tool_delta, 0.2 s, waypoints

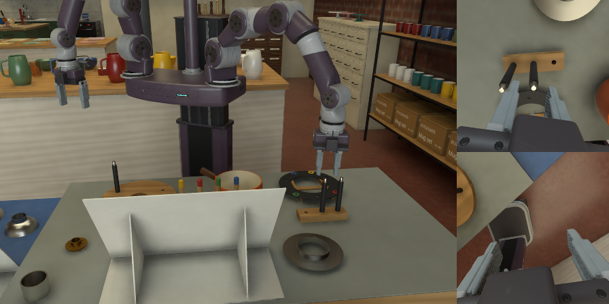R -553 354 1318, 0 100 0, -91 0 41, 94. L 288 480 1012, -1 100 0, -99 -1 16, 38. Base. Camera 645, 0 38 92, 100 1 0

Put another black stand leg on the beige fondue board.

R500500500 L498502522 B500500500
